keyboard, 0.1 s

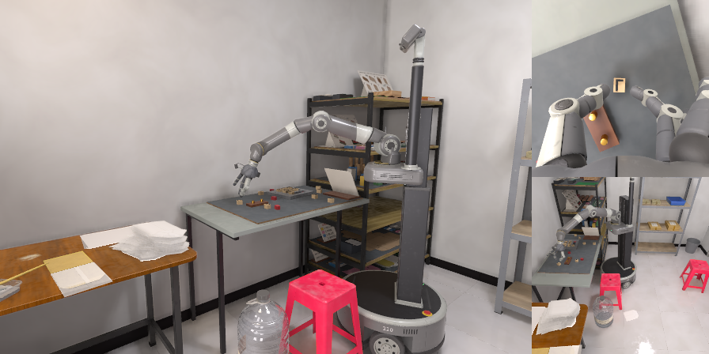R -150 408 1866, -39 92 -4, -23 -5 97, 34, tips 0 -30 176, 30 124 157, 0 28 178, -30 124 158. Base. Camera 491, 0 17 99, 100 1 0

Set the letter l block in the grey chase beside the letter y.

> a1 f2 x1
